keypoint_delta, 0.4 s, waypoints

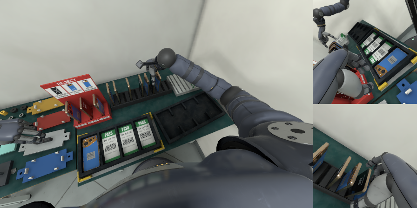R -33 477 476, -11 99 0, -35 -4 94, 62, tips 15 -6 124, 15 100 125, 6 44 74, -10 40 66, -22 39 60. L -475 463 117, 16 99 6, -97 17 -18, 28, tips 15 -26 125, 23 -68 125, 6 -68 125, -10 -40 66, -21 -39 60. Base. Camera 674, 0 85 52, 100 0 0

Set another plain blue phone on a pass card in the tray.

R541501551512497497515504488t500500500m500500499r500500499l500500500 L500500500496501499504500501t500500500i500500500m500500500l500500500 B500500500
